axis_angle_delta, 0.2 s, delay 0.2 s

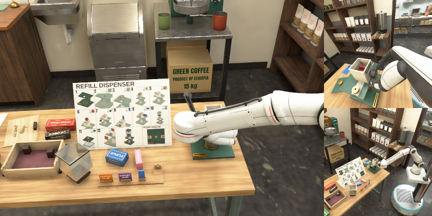R 680 24 175, 51 -41 -76, -59 -81 5, 30, tips 22 30 177, 22 102 179, 9 62 105, -14 57 94, -30 55 84. Base. Camera 126 718 940, 63 -49 -61, -63 -78 -3

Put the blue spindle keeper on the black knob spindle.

position: -4.7 6.0 1.3; rotation: 0.41 0.58 0.71 4.0; gripper: 2.2; thumb: 0.0 0.6 0.0; index: 0.0 -0.5 -0.1; middle: 0.0 0.0 0.0; ring: 0.0 0.0 0.0; little: 0.0 0.0 0.0
base: 0.0 0.0 0.0
